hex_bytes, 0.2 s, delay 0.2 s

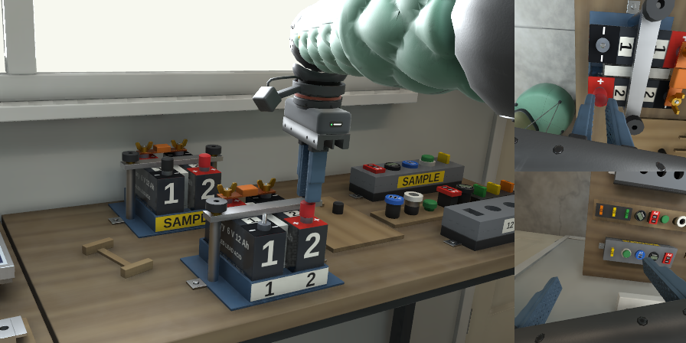R 524 57 1305, 0 100 0, -63 0 -78, 110. L 89 256 780, 0 100 0, -36 0 93, 16. Base. Camera 400, 2 29 96, 100 -6 0

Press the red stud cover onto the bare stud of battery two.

8008008008008008000007FB802813800800800FFF800800800
